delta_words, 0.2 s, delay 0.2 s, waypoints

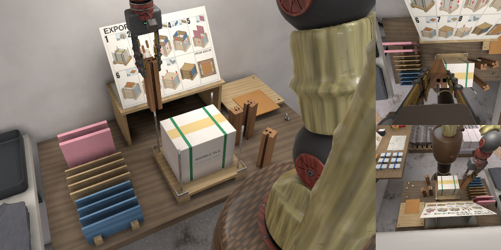R -131 492 823, 1 100 0, 90 0 44, 39. Base. Camera 917, -2 67 74, 100 3 0

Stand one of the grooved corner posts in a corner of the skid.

R left 5 down 8 cw 1 close 39 B500500500
